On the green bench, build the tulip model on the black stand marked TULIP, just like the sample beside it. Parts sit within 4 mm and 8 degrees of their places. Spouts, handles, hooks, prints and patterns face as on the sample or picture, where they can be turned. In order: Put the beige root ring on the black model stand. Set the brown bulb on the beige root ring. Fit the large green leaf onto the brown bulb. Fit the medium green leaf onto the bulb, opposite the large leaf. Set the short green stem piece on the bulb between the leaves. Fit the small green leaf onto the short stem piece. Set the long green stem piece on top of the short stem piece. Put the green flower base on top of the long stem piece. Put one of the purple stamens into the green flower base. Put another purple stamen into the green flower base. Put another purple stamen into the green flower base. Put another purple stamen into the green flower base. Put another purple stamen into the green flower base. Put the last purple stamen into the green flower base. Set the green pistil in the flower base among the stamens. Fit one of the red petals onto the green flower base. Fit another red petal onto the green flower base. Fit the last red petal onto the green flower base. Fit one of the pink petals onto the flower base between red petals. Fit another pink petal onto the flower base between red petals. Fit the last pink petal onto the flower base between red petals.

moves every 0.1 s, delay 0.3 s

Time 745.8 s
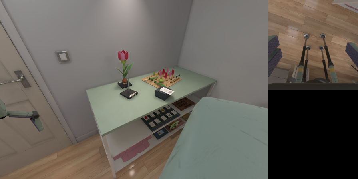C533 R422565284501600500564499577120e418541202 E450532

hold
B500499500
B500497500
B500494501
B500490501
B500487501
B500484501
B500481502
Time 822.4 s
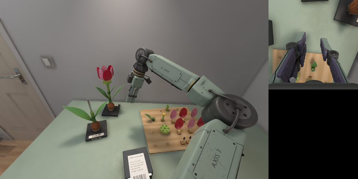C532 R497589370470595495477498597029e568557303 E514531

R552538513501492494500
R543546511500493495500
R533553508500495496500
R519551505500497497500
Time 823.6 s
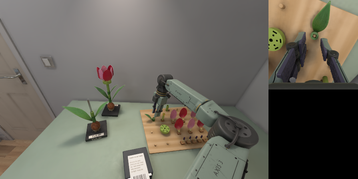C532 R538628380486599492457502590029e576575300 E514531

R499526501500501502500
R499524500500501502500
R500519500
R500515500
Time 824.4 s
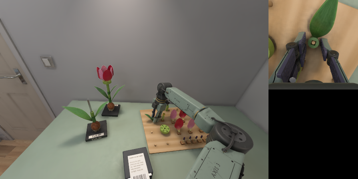C532 R537642380483598492459501591029e577582299 E514531

hold
hold
hold
hold
hold
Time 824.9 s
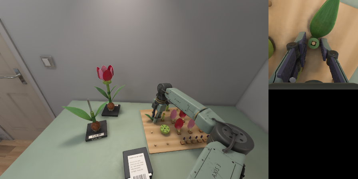C532 R537642380483598493459500591025e578582299 E514531

R500500500499500500492
R500500500499500500504
hold
hold
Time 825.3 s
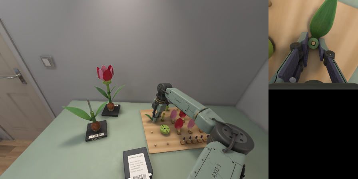C532 R537642380483598493459500591018e578582299 E514531

hold
hold
R500492500
R500484500
R500481500e499494501
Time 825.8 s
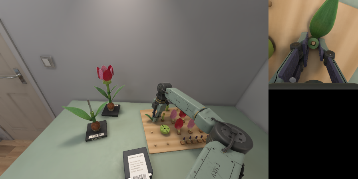C532 R537642380483598492459501591019e577582299 E514531

R500483501
R500490501
R498493500
R490482497
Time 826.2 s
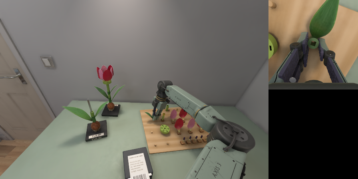C532 R537637380483598492459500591019e577580299 E514531

R479466495500499500500
R466456493500497499500
R455455491500496500500
R450457490500496500500
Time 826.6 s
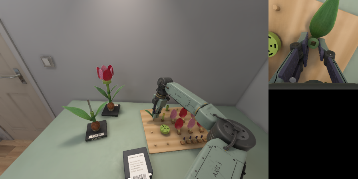C532 R534629379483598492459500591019e576575300 E514531

R450458490499497500500
R449458490499497500500
R448459490500496501500
R448459489500496501500
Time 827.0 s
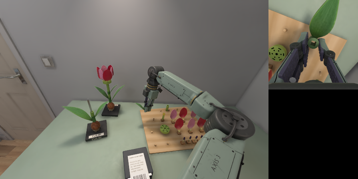C532 R518612376484598492454500589019e572567303 E514531

R448459489500496500500e470480517
R447463489500496500500
R443466489500497500500
R441472488500497500500
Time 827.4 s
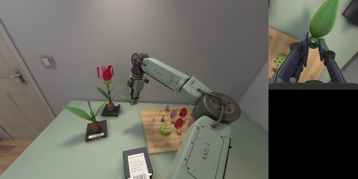C532 R493592371485598490449501586019e558554312 E514531

R438477487500497501500
R436484487500498501500
R437489487500498501500
R444495488
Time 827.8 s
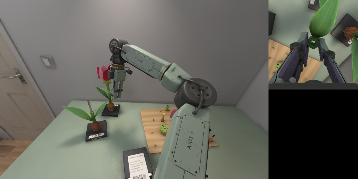C532 R469578366486598490445501583019e541546318 E514531

R456498491
R476500495
hold
hold
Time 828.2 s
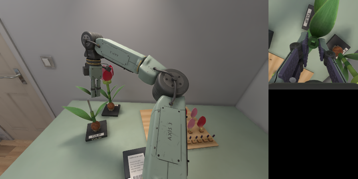C532 R443574361486598489443501582019e524543323 E514531

hold
R499506500500499500500
R499511499501498500500
R500514499
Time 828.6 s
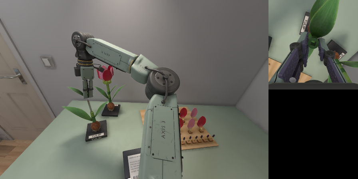C532 R440574360485598489443500582019e523543323 E514531

R500515500
R500525500
R500535500e509518506
R500540500e509521507
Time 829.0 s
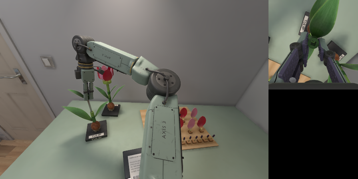C532 R439578359485598490442500581019e524544323 E514531

R500539500
R500529499
R500517499
R500507500
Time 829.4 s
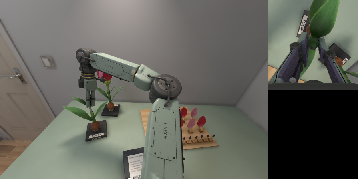C532 R439591360485598490442500581019e527551325 E514531

hold
R500500500
hold
R500500500500500500510
